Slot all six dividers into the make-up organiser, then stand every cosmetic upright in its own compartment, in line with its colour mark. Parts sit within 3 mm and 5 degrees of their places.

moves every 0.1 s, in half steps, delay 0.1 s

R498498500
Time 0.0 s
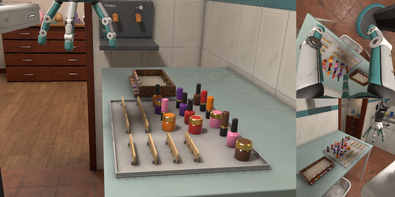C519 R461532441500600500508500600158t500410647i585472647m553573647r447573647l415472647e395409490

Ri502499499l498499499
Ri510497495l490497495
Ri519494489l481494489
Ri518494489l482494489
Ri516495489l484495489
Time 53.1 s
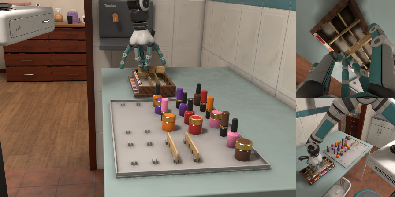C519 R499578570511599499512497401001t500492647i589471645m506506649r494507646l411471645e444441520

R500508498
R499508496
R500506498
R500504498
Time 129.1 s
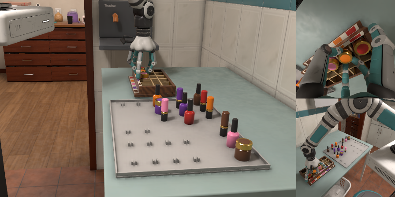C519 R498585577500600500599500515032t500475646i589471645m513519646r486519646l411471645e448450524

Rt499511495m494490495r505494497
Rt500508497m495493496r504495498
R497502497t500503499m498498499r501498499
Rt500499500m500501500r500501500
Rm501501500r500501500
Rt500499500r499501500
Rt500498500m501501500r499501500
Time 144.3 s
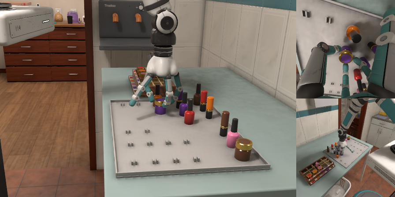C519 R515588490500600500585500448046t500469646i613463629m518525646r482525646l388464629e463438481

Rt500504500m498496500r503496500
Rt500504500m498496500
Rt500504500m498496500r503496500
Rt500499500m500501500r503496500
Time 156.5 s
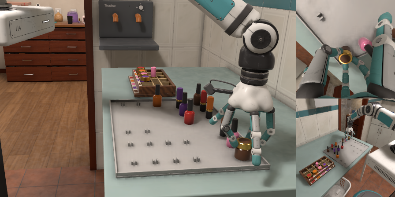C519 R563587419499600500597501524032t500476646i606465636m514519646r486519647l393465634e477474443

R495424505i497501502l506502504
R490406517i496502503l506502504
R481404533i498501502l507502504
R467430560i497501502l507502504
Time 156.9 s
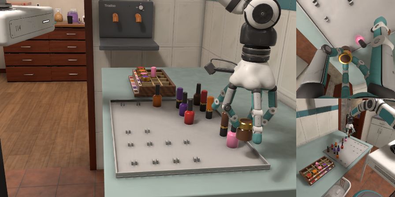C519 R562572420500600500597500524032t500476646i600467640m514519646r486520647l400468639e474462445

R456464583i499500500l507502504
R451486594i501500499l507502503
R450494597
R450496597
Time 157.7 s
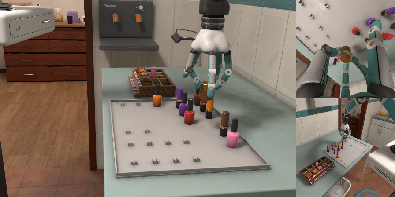C519 R543562459500600499597500524032t500476646i595469643m514519646r486520647l411471645e463436463

R450498597
R450496597
R448498597
R450498597
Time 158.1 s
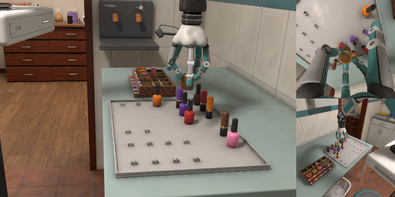C519 R532562480500600499597500524032t500476646i595469643m514519646r486520647l411471645e457430474

R450498597
R449498595
R449496595
R450496597
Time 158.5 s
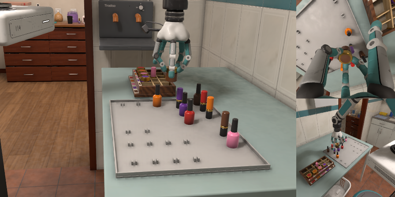C519 R522562502500600499597500524032t500476646i595469643m514519646r486520647l411471645e452427483

R450498597
R449498595
R451498592
R456500581
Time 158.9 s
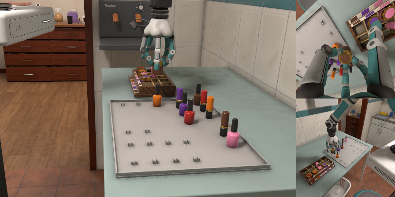C519 R511562524500600499597500524032t500476646i595469643m514519646r486520647l411471645e447426493

R465504566
R476506543
R485508524
hold
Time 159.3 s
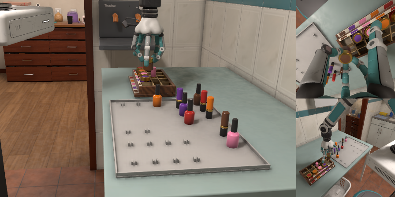C519 R503563539500600499597500524032t500476646i595469643m514519646r486520647l411471645e444427500

hold
hold
hold
hold
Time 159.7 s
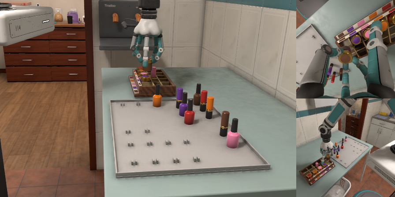C519 R503564540500600500597500524032t500476646i595469643m514519646r486520647l411471645e444427501

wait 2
R497506497
R499518496
R499534496
R500548498502502501500
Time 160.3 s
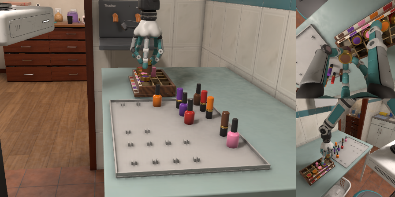C519 R503566540500600500597500524032t500476646i595469643m514519646r486520647l411471645e445428502

R500558498
R499560496
R497550497500500498500
R498538499
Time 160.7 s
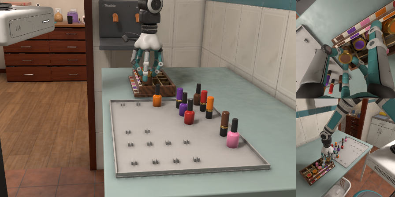C519 R503578540499600501597501523032t500476646i595469643m514519646r486520647l411471645e451435505

R498524499
R498514499
hold
hold
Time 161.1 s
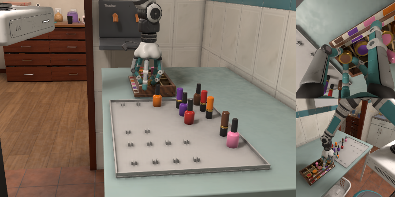C519 R503585540499600500597500523032t500476646i595469643m514519646r486520647l411471645e453439507

hold
R498500499t500508497i504499498m496494497r504494497
Rt500503499i501499499m499498499r501498499
Rt500499500i499500500m500501500r500501500
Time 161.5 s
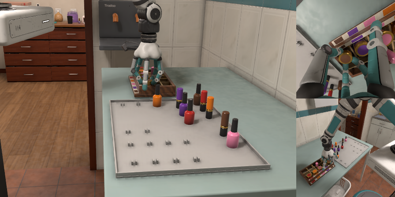C519 R503585540500600500597500523032t500476646i596469643m514519646r486520647l411471645e453439507

Ri499500501m500501500
Rt500499500i497501502m501501500r500501500
Rt500499500r499501500
Rt500496500i503499499m502503500r497504500l496499498
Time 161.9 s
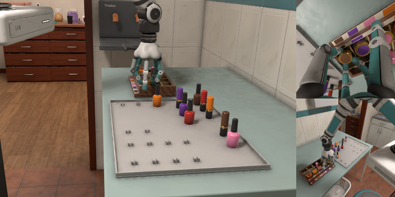C519 R503585540500600500597500523035t500474646i594469643m515521646r485520647l411471645e453439507

Rt500493500i509497494m503504500r496506500l490497495
Rt500492500i512496491m503504500r495507500l484495491
Ri507498495r495507501l483495489
R497498497t500496501i509497492m502503501r496506501l487496490
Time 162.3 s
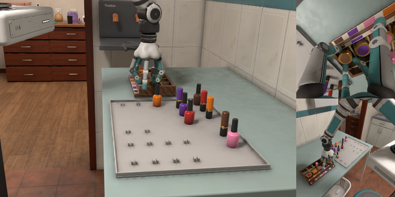C519 R503585540499600500597500523045t500468646i601467639m517523646r482525646l399467639e453439507

R498488499i509497493m502504501l492497493
R499476496t500502500i506498495r498503501l495498496
R505456488t500503500m501501500r501499500
R517440475i504499496m500499500r502497500l498500499
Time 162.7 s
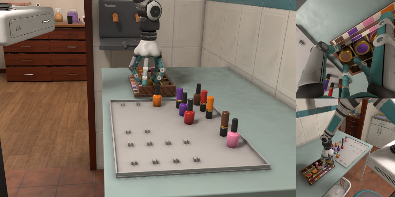C519 R503582539499600500597500523052t500466647i609465633m519527647r479529647l388463630e453438506

R534448453500502500500i504499496
R551464430500506500500
R561480419500506500500r501499500
R560492417500506500500
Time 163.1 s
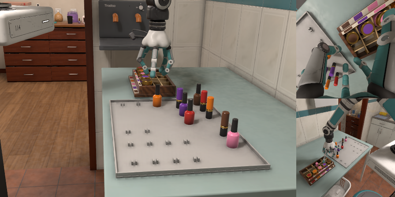C519 R512572528500600501598500520048t500468647i612464629m519526647r481526646l387464629e452433498

R558498418498506500500
R559498420498506499500
R553498429500506498500
R542502442
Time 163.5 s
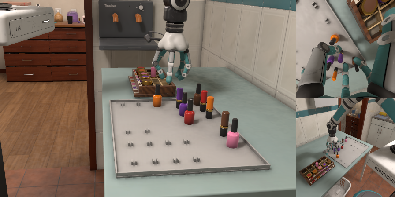C519 R526572511499600500599500516048t500468647i613464629m519525647r481526646l387464629e458435489

R527504460
R513504476
R503502489
R499500496500502500500
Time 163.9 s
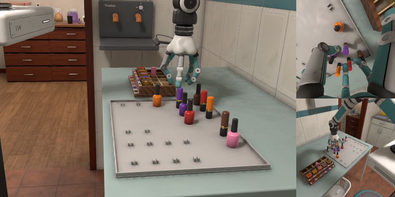C519 R531573503500600500599500515048t500468647i613464629m519525647r481526646l387464629e462438485

hold
hold
R498506499500500498500t500502500m499499500r501499500
R498516500t500505500m497496500r503496500
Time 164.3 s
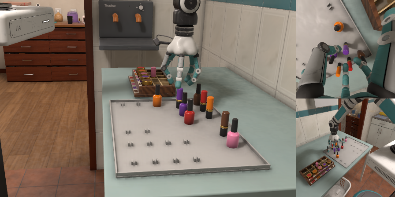C519 R531573503500600500599500514048t500468647i613464629m519525647r481526646l387464629e462438485

R498528500t500505500
R498536499t500505500m497496500r503496500
R498530499t500504500m497496500r503496500
R498516499t500503499i499500501m498498499r501498499
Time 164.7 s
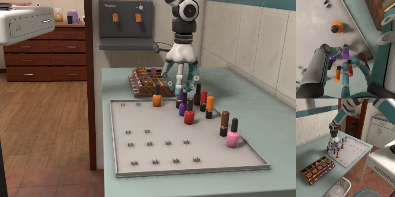C519 R531580503500600500599500514037t500474647i613464629m516521647r484522647l387464629e464441486

R498504499t500506498i496501504m496495498r503495498l502500502
R498500499t500501500i500499500m499500500r499500500l500499500
Rt500503499i499500501m498498499r502498499l501500500
Rt500498501i501500498m501501501r499501501l499500499
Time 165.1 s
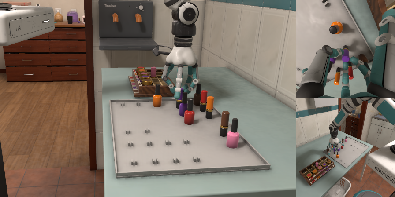C519 R531582503500600500599500514029t500478646i612463630m513518646r486519646l388463630e465443486

Rt500500501i501500499m500500501r500501501l499500499
Rt500503501m498497501r502498501
hold
Rt500505500m497496500r503496500
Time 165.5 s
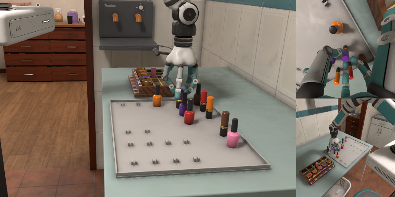C519 R531582503500600500599500514027t500480647i613463629m512517647r487518647l390464631e465443486

Rt500505500m497495500r503496500
Rt500505500m497495500r503496500
Rt500500499m500499500r503496500
Rt500503498m498497498r501498499
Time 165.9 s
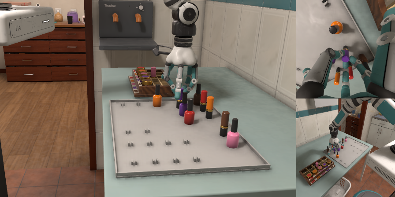C519 R531582503500600500599500514019t500484647i613463629m510514648r489515647l390464631e465443486

Rt500507496i497501502m496494496r503496497l499500499
Rt500510495i494502505m494493495r503495496l503501503
R498496499t500509496i494502505m495493496l506502505
R498486499i494502505r504495497l507502505
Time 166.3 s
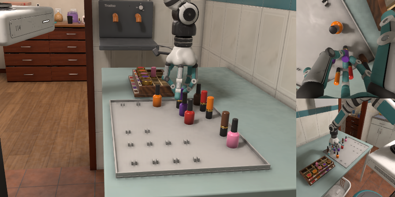C519 R531582503500600500599500514017t500484646i609465632m510513647r490514646l391465633e465443486

R498470499i494502505l506502505
R497446503i494502505l506502504
R492428510i494502504l506502504
R483418531i494502504l503501502
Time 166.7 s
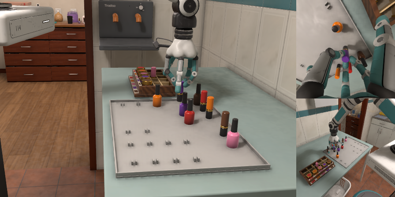C519 R531574504500600500599500514017t500485647i602467638m510514647r490514646l399467640e463439486

R476418553i493502504
R469436574i493502504
R462458588i494502504
R457476595i495502503
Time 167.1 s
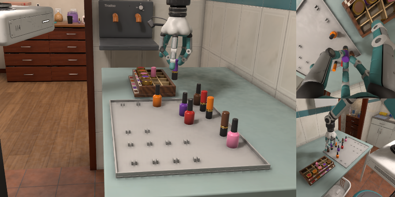C519 R526559517500600500599500514017t500485647i594469643m510514647r490514646l404469642e454430489

R458488599
R458496599i499500500
R457498595
R462500581i499500500
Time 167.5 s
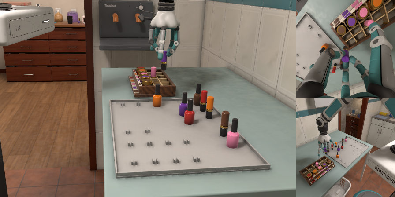C519 R517557539500600500599500514017t500485647i591471645m510514647r490514646l403469642e449429498

R469502567
R480504544
R487506524
R494502510
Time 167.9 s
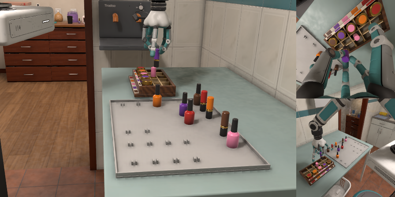C519 R511558552500600500599500514017t500485647i590471645m510514647r490514646l403469642e446431505

hold
R498498499
hold
hold
R497506497
